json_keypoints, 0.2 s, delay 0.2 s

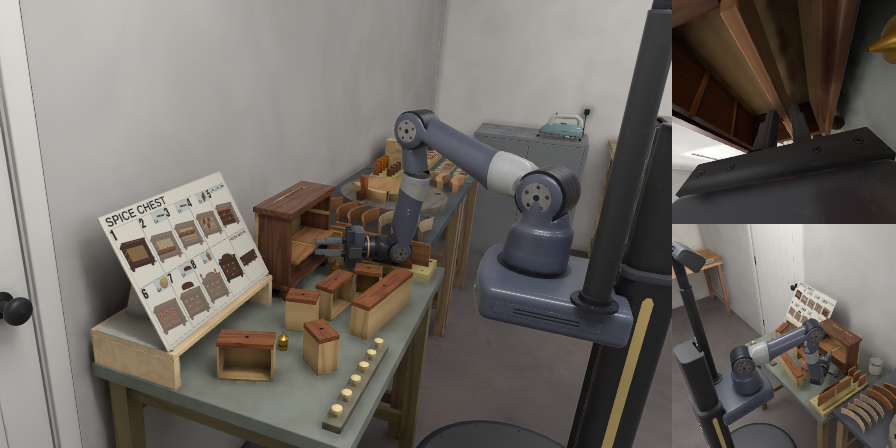R 612 -36 110, 89 46 0, 0 0 -100, 20. Base. Camera 105 1233 685, 32 -88 -35, -93 -36 5
{"arm": {"points": [505.6, -90.9, 109.3, 612.4, -36.3, 129.7, 612.5, -36.2, 89.6]}, "base": [0.0, 0.0, 0.000]}

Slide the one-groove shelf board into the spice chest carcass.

{"arm": {"points": [492.3, -91.1, 109.4, 599.0, -36.4, 130.0, 599.2, -36.3, 90.0]}}
